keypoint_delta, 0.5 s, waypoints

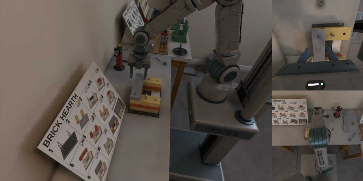R 44 552 706, 0 100 0, 99 0 -12, 59. Base. Camera 683, 4 68 73, 100 -6 0

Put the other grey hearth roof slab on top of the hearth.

R501519630506500449494500552 B500500500
